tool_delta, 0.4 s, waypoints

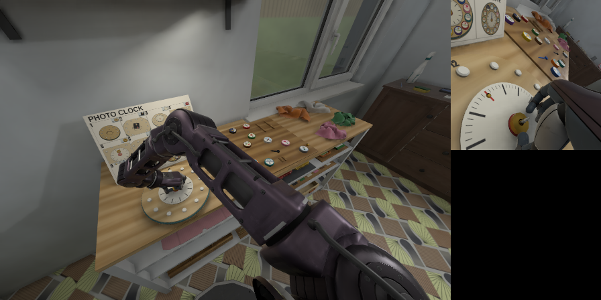R -195 519 344, 3 100 2, 83 -4 56, 17, tips 9 18 91, 14 58 92, 6 37 55, -8 36 49, -18 35 45. Base. Camera 556, 0 67 74, 100 0 0

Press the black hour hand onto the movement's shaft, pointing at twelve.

R496533458500501489505t503497499i499505500m500499506r500498506l501499504 B500500500
